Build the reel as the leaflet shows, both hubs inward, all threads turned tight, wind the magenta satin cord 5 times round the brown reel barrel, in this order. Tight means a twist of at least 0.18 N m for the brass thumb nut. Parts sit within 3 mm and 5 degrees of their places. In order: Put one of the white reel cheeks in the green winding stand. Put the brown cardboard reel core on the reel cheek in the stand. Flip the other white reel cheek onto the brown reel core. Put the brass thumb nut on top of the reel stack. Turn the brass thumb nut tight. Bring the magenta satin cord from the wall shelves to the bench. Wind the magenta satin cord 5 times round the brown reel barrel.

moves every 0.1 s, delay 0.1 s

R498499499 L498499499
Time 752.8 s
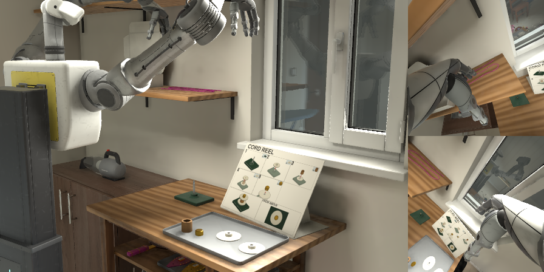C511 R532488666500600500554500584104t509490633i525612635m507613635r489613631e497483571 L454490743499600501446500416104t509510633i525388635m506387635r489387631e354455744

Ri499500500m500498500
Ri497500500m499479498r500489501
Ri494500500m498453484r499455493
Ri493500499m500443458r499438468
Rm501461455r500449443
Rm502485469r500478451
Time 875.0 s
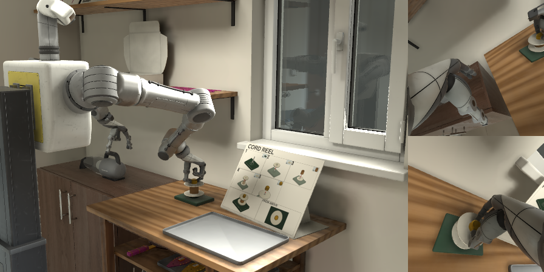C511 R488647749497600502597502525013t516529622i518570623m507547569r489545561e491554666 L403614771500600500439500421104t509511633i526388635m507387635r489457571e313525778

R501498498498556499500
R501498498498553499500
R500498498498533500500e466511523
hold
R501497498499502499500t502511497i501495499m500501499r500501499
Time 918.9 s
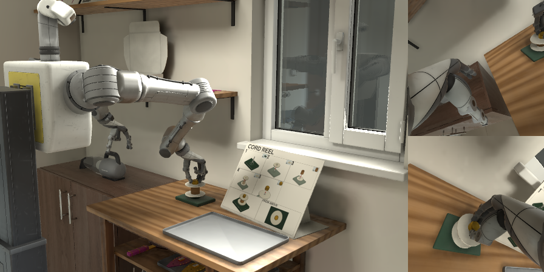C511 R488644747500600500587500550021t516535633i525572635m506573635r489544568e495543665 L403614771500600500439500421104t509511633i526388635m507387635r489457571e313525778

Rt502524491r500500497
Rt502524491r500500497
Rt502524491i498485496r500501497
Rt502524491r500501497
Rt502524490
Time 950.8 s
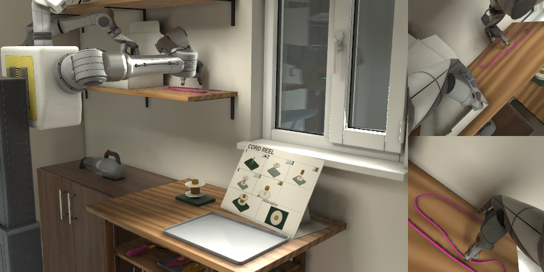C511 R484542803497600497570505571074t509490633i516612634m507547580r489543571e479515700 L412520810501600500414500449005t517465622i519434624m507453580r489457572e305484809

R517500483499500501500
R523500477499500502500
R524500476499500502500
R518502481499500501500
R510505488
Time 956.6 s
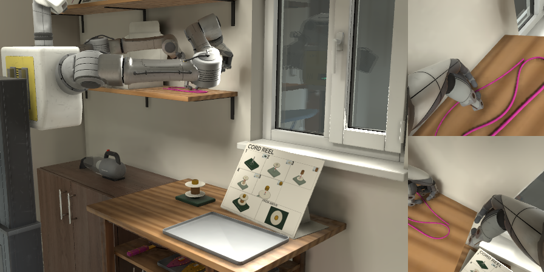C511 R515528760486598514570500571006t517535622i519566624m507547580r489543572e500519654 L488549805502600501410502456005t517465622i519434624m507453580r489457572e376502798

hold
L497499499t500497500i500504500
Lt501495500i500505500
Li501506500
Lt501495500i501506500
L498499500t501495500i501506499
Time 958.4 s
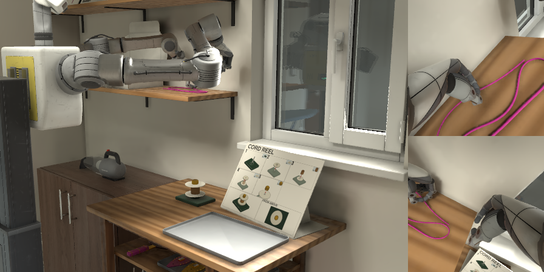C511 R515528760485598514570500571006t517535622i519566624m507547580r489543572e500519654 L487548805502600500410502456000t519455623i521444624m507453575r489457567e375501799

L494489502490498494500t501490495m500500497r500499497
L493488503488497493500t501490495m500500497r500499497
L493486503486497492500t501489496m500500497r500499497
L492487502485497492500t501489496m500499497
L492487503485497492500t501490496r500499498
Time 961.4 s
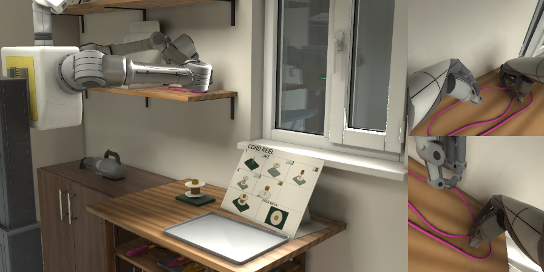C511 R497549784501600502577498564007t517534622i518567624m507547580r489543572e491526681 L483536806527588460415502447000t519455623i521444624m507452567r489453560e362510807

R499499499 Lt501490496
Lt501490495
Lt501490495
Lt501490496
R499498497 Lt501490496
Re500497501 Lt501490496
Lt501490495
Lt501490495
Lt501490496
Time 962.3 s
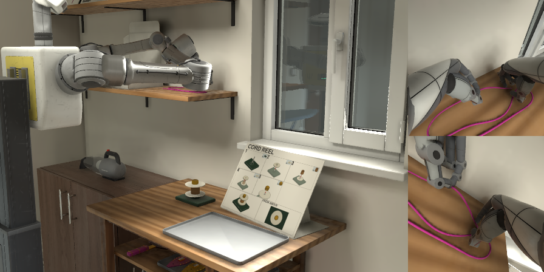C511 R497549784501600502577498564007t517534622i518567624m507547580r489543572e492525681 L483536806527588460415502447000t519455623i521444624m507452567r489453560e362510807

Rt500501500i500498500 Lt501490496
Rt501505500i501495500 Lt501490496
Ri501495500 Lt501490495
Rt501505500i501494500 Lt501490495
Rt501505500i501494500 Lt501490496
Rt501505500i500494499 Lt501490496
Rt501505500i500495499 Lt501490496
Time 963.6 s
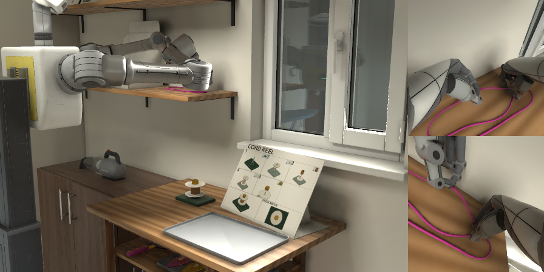C511 R497549784501600502577498564000t519544622i520555624m507547578r489544569e492525681 L483536806527588460415502447000t519455623i521444624m507452567r489453560e362510807

Rt502515494m500500497r500500497 L498506500t499503498i499497498m500501506r500503507
Rt502515494m500500497r500500497 L498508501t498509499i498490499m500503509r500502506
Rt502515494m500500497r500500497 L497507501t498510500i498489501m500501505r500502508
Rt502515494m500500497r500501497 L496506501i499493501m500500503
Rt502515494m500500497r500501497 L494505502501500500500m500500502
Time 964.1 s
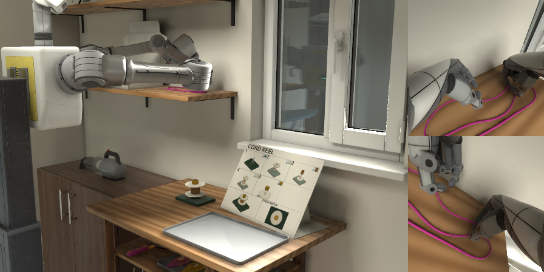C511 R497549784501600502577498564000t519545622i520555624m507547573r489544565e492525681 L483539807527588460415502447004t517464622i519434623m507454576r489457569e362512808

Rt502515494m500500497r500501497 L488502503504500502500m500500502
Rt502515494m500500497 L481498504507500504500m500500502
Rt502515494m500501497r500501498 L471494507510500506500m500500502
R499497499t502515494 L462492509513500508500m500499502
R498490500t502515494r500502499 L457492511514500509500
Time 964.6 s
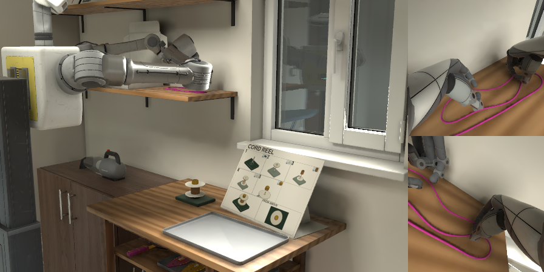C511 R497549784501600502577498564000t519545622i520555624m507548568r489545561e492525681 L472540811521594472415503447006t517465622i519433624m507454579r489457571e355509810

R498481501t502515494 L457491511515500510500
R498475502t502515494 L458492511514500510500
R498473502t502515494 L462493510513500509500
R498473503t502515494 L472495507510500507500
R499473503t502515494 L481496504507500506500
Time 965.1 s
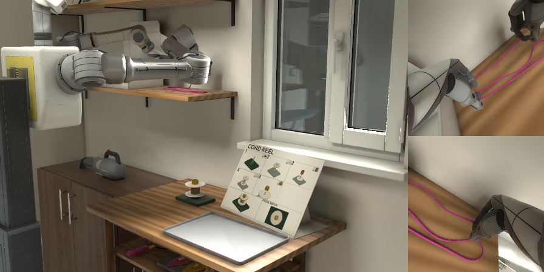C511 R496538785501600502577498564000t519545622i520555624m507548568r489547560e491519683 L451537818506600497415503447006t517465622i519433624m507453580r489457571e340497813

R499476502t502515494 L490497502
R499480501500500499500t502515494
R499488499t502515494
Rt502515494
R500499498500500500500t502515494
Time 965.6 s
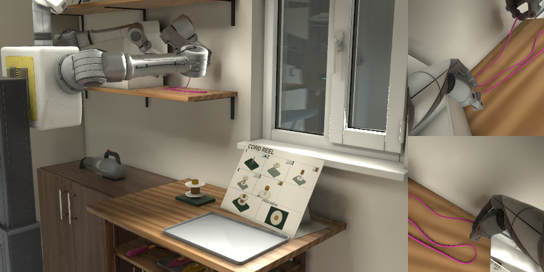C511 R496528787502600502577497564000t519545622i520555624m507548568r489547560e489513687 L447536819502600501415502447006t517465622i519433624m507453580r489457571e337494813

Rt502515494
Rt502515494
Rt502515494
Rt502515494
R499499498t502515494 L500499497
Rt502515494 L501499497
Rt502515494 L501499497
Rt502515494
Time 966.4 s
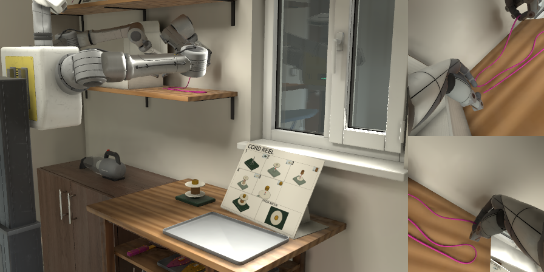C511 R496528787502600502577497564000t519545622i520555624m507548568r489547560e489513687 L447536819502600501415502447006t517465622i519433624m507453580r489457571e338494813

Rt502515494
Rt502515494
Rt502515494 L500501498
Rt502515494 L504508497501501500500
Rt502515494 L507516495501502500500
Rt502515494 L509521494500502500500
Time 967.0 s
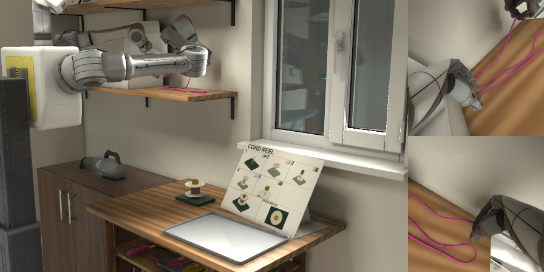C511 R496528786502600502577497564000t519545622i520555624m507548568r489547560e489513687 L449539818502600501415502448006t517465622i519433624m507453580r489457571e339496813

Rt502515494 L509521495500502500500
Rt502515494 L506518496
Rt502515494 L502513497
Rt502515494 L499508498
Rt502515494 L499505498
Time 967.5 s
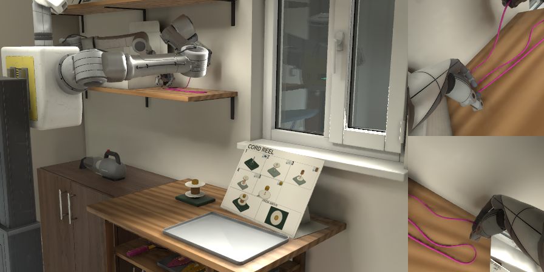C511 R496528787502600502577497564000t519545622i520555624m507548568r489547560e489513687 L452548817502600501413502450006t517465622i519433624m507453580r489457571e342500813

Rt502515494 L499502498
Rt502515494
Rt502515494
Rt502515494
Rt502515494 Lt501498500i500502500
Rt502515494 Lt501495500i500505500
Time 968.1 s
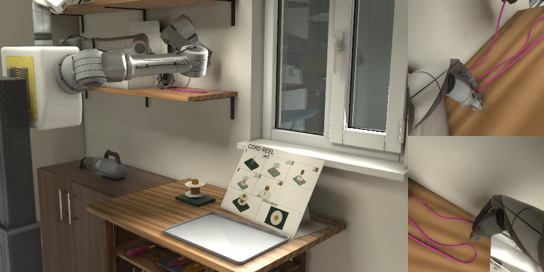C511 R496528787502600502577497564000t519545622i520555624m507548568r489547560e489513687 L452550817502600501413502450006t517465622i519433624m507453580r489457571e342501813

Rt502515494 Lt501495500
Rt502515494 Lt501495500i501505500
Rt502515494 Lt501495500i501505500
Rt502515494 Lt501495500i501505500
Rt502515494 Lt501495500i500505500
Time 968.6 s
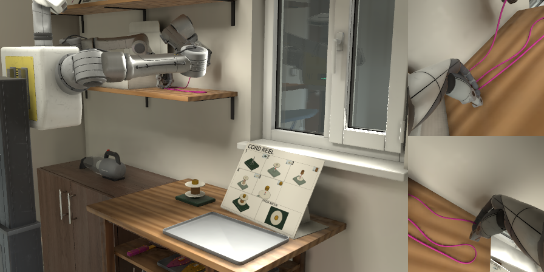C511 R496528786502600502577497564000t519545622i520555624m507548568r489547560e489513687 L452549817502600501413502450000t518458623i520441624m507453580r489457571e342501813

Rt502515494 L499500499t500497499i500503499
Rt502515494 Lt501494498i501505498m500500497r500500497
Rt502515494 Li501506497
Rt502515494 Lm500500496r500500497
Rt502515494 L499499499t501493497i501507497m500500497r500500497
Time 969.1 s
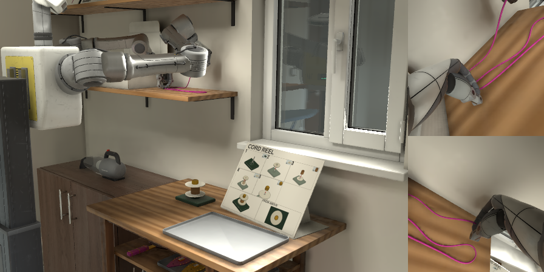C511 R496528786502600502577497564000t519545622i520555624m507548568r489547560e489513687 L452550817502600501413502450000t519455623i520443624m507453577r489457568e342501813

Rt502515494 L499497498t501492496i502508496m500500497r500500497
Rt502515494 L500494498m500500497r500499497
Rt502515494 L500491498t501491496m500500497r500499497
Rt502515494 L499488498t501491496m500500497r500499497
Rt502515494 L499480498t501491496m500500497r500499497
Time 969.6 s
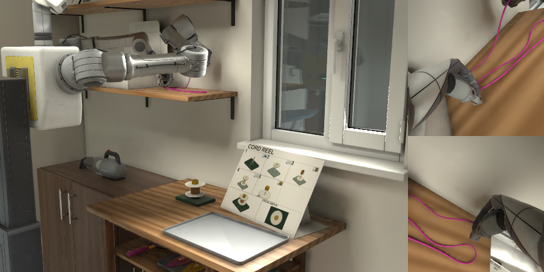C511 R496528787502600502577497564000t519545622i520555624m507548568r489547560e489513687 L452547817502600501413502450000t519455622i521443624m507453572r489456563e342500813

Rt502515494 L499472498t501491496m500500497
Rt502515494 L499467498t501491496m500499497r500499499
Rt502515494 L500467498t501491496r500498499
Rt502515494 L500471498t501492496
Rt502515494 L500480498t501492496
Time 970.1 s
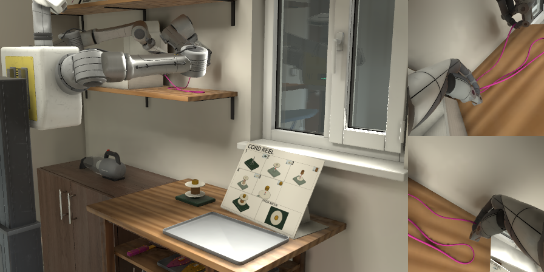C511 R496528786502600502577497564000t519545622i520555624m507548568r489547560e489513687 L452531817502600501413502450000t519455623i521443624m507452568r489453560e342493811

Rt502515494 L499489499t501491496
Rt502515494 Lt501491496
Rt502515494 Lt501491496
Rt502515494 Lt501492496
R500499496t502515494 L498499497t501492496
R504499488t502515494 L494499494t501491496
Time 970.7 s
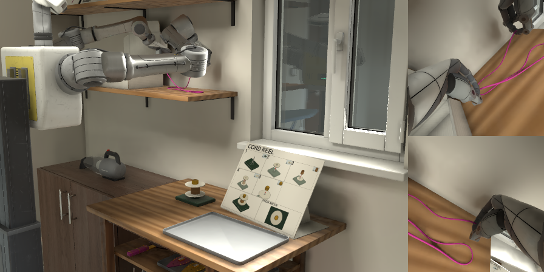C511 R496528787502600502577497564000t519545622i520555624m507548568r489547560e489513687 L452528817502600501413502450000t519455623i521443624m507452568r489453560e343492811

R509499477t502515494 L489499491t501491496
R515499465t502515494 L483499486501501499500t501491496
R520499456t502515494 L478499482t501492496
R522499451499501501500t502515494 L473499479t501492496
R523499449499501501500t502515494e514502456 L470499477500501499500t501491496
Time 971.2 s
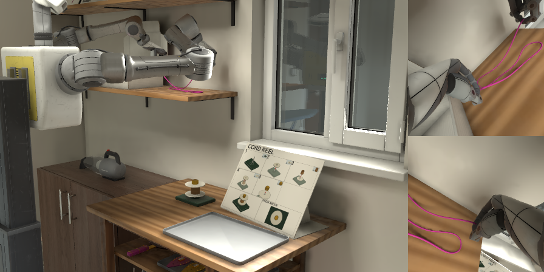C511 R502528773502600502577497564000t519545622i520555624m507548568r489547560e495515674 L445529812503600502413504451000t519455623i521443624m507452568r489453560e335491812

R523499450t502515494 L469499477t501491496
R523499450t502515494 L468500478500500500500t501491496
R523499450t502515494 L468502478500500500500t501492496
R523499451499501501500t502515494 L469505478500501500500t501492496
R523500450t502515494 L470509479500501500500t501491496
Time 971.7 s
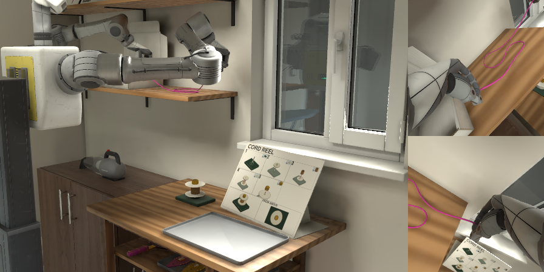C511 R515528747502600502577497564000t519545622i520555624m507548568r489547560e501517648 L429529800505600503413506451000t519455623i521443624m507452568r489453560e321489812

R522500450t502515494 L471513480500501499500t501491496
R521501451t502515494 L472517481t501491496
R521502450500501500500t502515494e493495454 L473522483500500500500t501492496e482503499
R521502450t502515494e491494455 L477526485500500500500t501492496
R521503449t502515494e488492455 L479528487t501491496
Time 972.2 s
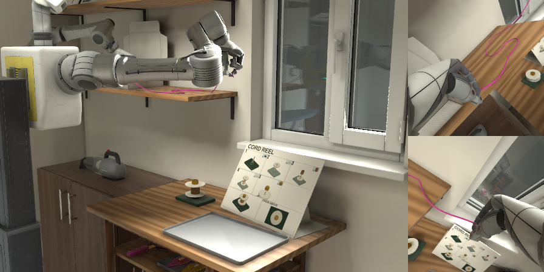C511 R528529720501600502578498563000t519545622i520555624m507548568r489547560e500516622 L414537790507600504412508452000t519455623i521443624m507452568r489453560e308490812

R521504450499501501500t502515494 L482531489500500500500t501491496
R520504450t502515494 L484533490t501491496
R519506450t502515494 L485533492500501499500t501492496
R518506450t502515494 L485533493t501492496
R517506450t502515494 L485533493501500500500t501491496
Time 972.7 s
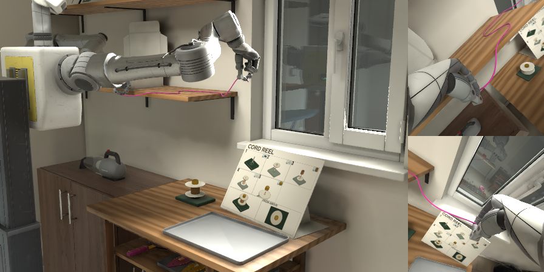C511 R541532691500600501578499562000t519545622i520555624m507548568r489547560e489508592 L405556783509600504412510453000t519455623i521443624m507452568r489453560e301497812

R517507450500501500500t502515494 L486532493501500500500t501491496
R516507453t502515494 L488528493t501491496
R515506457t502515494 L490523495t501492496
R511504467t502515494 L492517497t501492496
R506502479t502515494 L494511498500500499500t501491496
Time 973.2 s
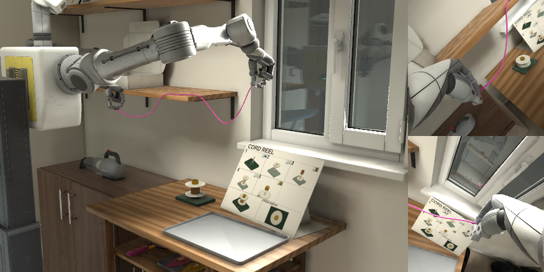C511 R550536668500600501579499562000t519545622i520555624m507548568r489547560e478496580 L399571780509599505412510454000t519455623i521443624m507452568r489453560e300503813

R502501490499501499500t502515494 L496506499t501491496
Rt502515494 Lt501492496
R498499499t502515494 Lt501492496
R498499499500500500500t502515494 Lt501491496
Rt502515494 Lt501491496
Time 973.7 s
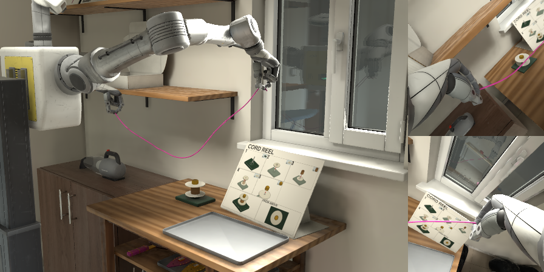C511 R553537662501600500579499561000t519545622i520555624m507548568r489547560e475491578 L398574780510599505412511454000t519455623i521443624m507452568r489453560e300505813

Rt502515494 Lt501492496
Rt502515494 Lt501492496
R497498501t502515494 L497499501t501491496
R496498501t502515494 L497500502t501491496e500496499
Rt502515494 Lt501492496
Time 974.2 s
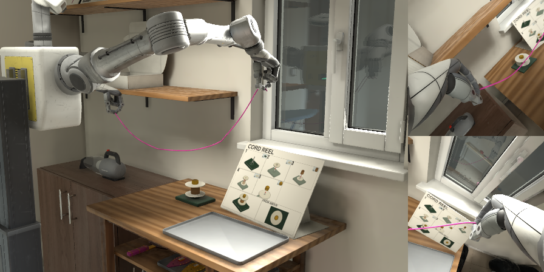C511 R553537662501600500579499561000t519545622i520555624m507548568r489547560e475491578 L398574780510599505412511454000t519455623i521443624m507452568r489453560e300505813

Rt502515494 Lt501492496
Rt502515494 Lt501491496
Rt502515494 Lt501491496
R498499500t502515494 Lt501491496
Rt502515494 Lt501492496 B499494499
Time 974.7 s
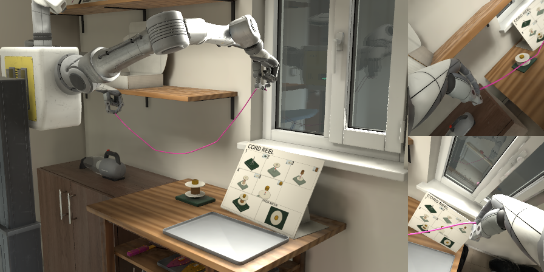C511 R552537662501600500579499561000t519545622i520555624m507548568r489547560e474491578 L398574780510599505412511454000t519455623i521443624m507452568r489453560e300504813

Rt502515494 Lt501492496 B498484498
Rt502515494 Lt501491496 B497471497
Rt502515494 Lt501491496 B496460496
Rt502515494 Lt501491496 B495452495
Rt502515494 Lt501492496 B494446493
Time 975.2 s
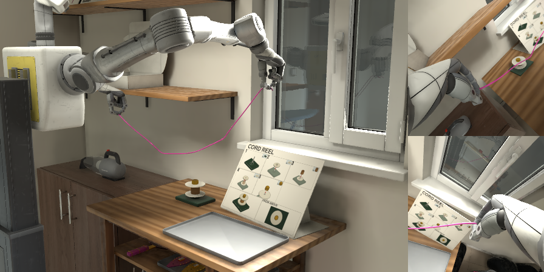C511 R560536650501600500580499560000t519545622i520555624m507548568r489547560e484491563 L407574769510599504412511455000t519455623i521443624m507452568r489453560e313504801

Rt502515494 Lt501492496 B493442493
Rt502515494 Lt501491496 B493442494
Rt502515494 Lt501491496 B494445494
Rt502515494 Lt501491496 B495452494
Rt502515494 L497500502500500500500t501492496 B495460495
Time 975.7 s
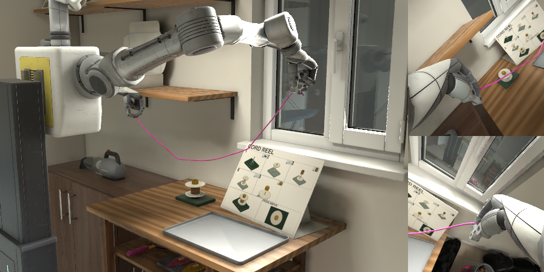C511 R578537623501600501581499558000t519545622i520555624m507548568r489547560e498491541 L428574745510599505411511457000t519455623i521443624m507452568r489453560e330504782

Rt502515494 Lt501492496 B496470496
Rt502515494 Lt501491496 B498482498
Rt502515494 Lt501491496
Rt502515493 Lt501491496
Rt502515493 Lt501492496
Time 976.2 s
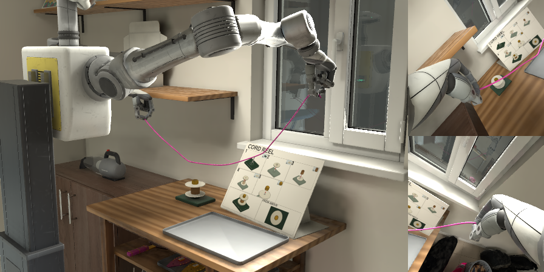C511 R587537609501600501582499557000t519545622i520555624m507548568r489547560e505491529 L437574734509599505410511458000t519455623i521443624m507452568r489453560e339504771

Rt502515494 Lt501492496
Rt502515494 Lt501491496
Rt502515494 Lt501491496
Rt502515494 Lt501491496
Rt502515494 Lt501492496
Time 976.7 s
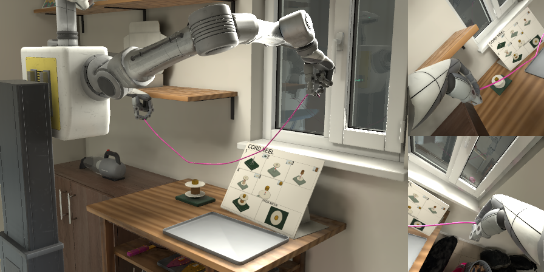C511 R586537610501600500582499557000t519545622i520555624m507548568r489547560e505491529 L437574734510599505410511458000t519455623i521443624m507452568r489453560e341504772

Rt502515494 Lt501492496
Rt502515494 Lt501491496
Rt502515494 Lt501491496
R499502498t502515494 L499502499t501491496
R499508498t502515494e503512501 L499507499t501492496e501509500
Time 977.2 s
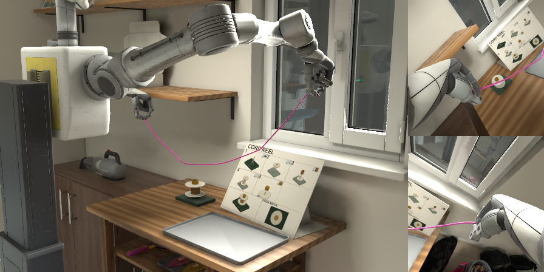C511 R586537610501600500582499557000t519545622i520555624m507548568r489547560e505491529 L437574734510599505410511458000t519455623i521443624m507452568r489453560e340504772

R498514499t502515494e503521501 L499514499t501492496e501516500
R498520500t502515494e503526501 L499521500t501491496e501522500
R498524501t502515494e503526501 L498526500t501491496e502525501
R498523501t502515494e503525501 L498524500t501491496e501524501
R498521500t502515493e502524501 L498521500t501492496e501522500
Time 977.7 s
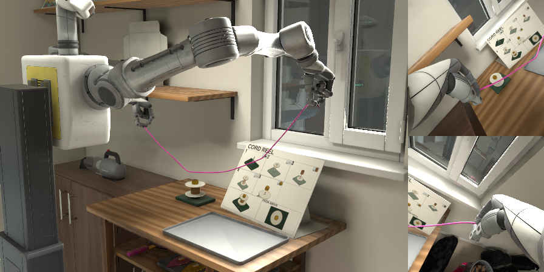C511 R586548610501600500582499557000t519545622i520555624m507548568r489547560e505501529 L437585734509599505410510458000t519455623i521443624m507452568r489453560e341516772

R497519499t502515493e502525501 L498520500t501492496e501521500
R497520499t502515494e502526501 L498520500t501491496e501522500
R498521499t502515494e503527501 L499521500t501491496e501523500
R498521500t502515494e503527501 L499522500t501491496e501523500
R498521500t502515494e503527501 L499522500t501492496e501523500
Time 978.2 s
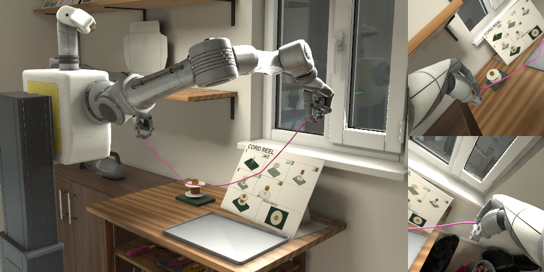C511 R586558610501600500582499557000t519545622i520555624m507548568r489547560e505511529 L437595734510599505410511458000t519455623i521443624m507452568r489453560e341525772

R498519500t502515494e503527501 L498520500t501492496e500522500
R498515499t502515494e503525501 L498515500t501491496e499519500
R498508499t502515494e503519501 L498509500t501491496e500512500
Rt502515494e503511501 Lt501491496
Rt502515494 Lt501492496
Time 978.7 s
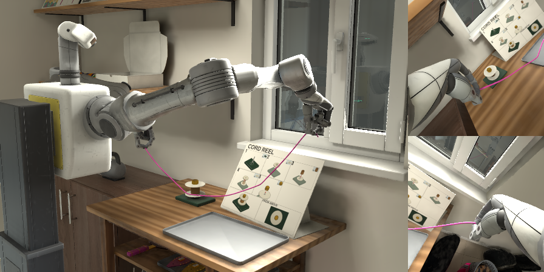C511 R586568610501600500582499557000t519545622i520555624m507548568r489547560e505522529 L437605734510599505410511458000t519455623i521443624m507452568r489453560e340535772

Rt502515494 Lt501492496
Rt502515494 Lt501491496
Rt502515494 Lt501491496
Rt502515494 Lt501491496
Rt502515494 Lt501492496
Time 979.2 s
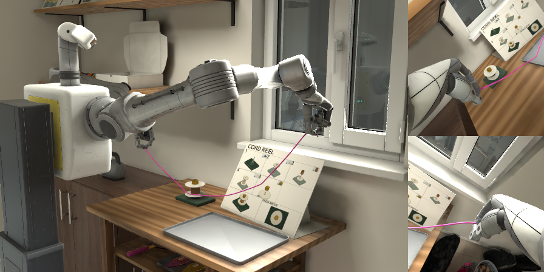C511 R586568610501600500582499557000t519545622i520555624m507548568r489547560e505522529 L437605734510599505410511458000t519455623i521443624m507452568r489453560e340535772

Rt502515493 Lt501492496
Rt502515493 Lt501491496
Rt502515494 Lt501491496
Rt502515494 Lt501491496
Rt502515494 Lt501492496
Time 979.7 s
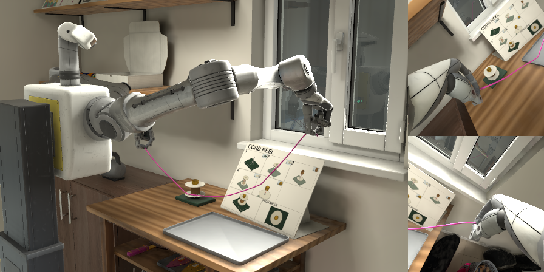C511 R586568610501600500582499557000t519545622i520555624m507548568r489547560e505522529 L437605734510599505410511458000t519455623i521443624m507452568r489453560e340535772

Rt502515494 Lt501492496
Rt502515494 Lt501491496
Rt502515494 Lt501491496
Rt502515494 Lt501491496e499507501
Rt502515494 Lt501492496e496519502
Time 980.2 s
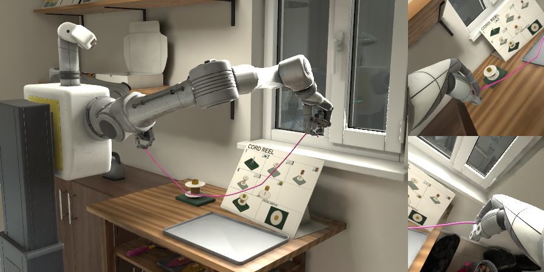C511 R586568610501600500582499557000t519545622i520555624m507548568r489547560e505522529 L437605734510599505410511458000t519455623i521443624m507452568r489453560e340536772

Rt502515494 Lt501492496e494529502
Rt502515494 L498500500t501491496e496533501
R498499500t502515494e503505501 Lt501491496e496535500
Rt502515494e502503501 L499500499t501491496e497537499
Rt502515494 Lt501492496e499538498
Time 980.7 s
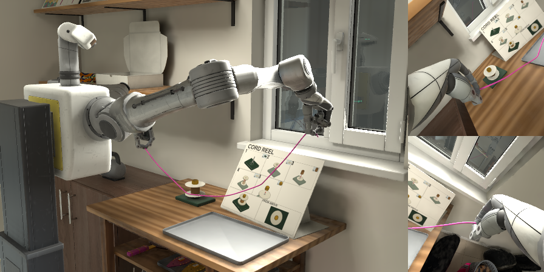C511 R586568610501600500582499557000t519545622i520555624m507548568r489547560e505522529 L437605734510599505410511457000t519455623i521443624m507452568r489453560e337553772

Rt502515494 Lt501492496e500542496
Rt502515493 Lt501491496e500543495
Rt502515493 Lt501491496e503541493
Rt502515494 Lt501491496e503527495
Rt502515494 Lt501492496
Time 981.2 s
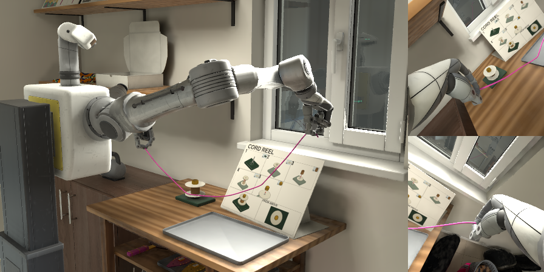C511 R586568610501600500582499557000t519545622i520555624m507548568r489547560e505522529 L437605734510599504410511457000t519455623i521443624m507452568r489453560e337573770

Rt502515494 Lt501492496
Rt502515494 Lt501491496
Rt502515494 Lt501491496
Rt502515494 Lt501491496
R498501498t502515494 L501501500t501492496
R498508491t502515494 L510504500500499501500t501492496
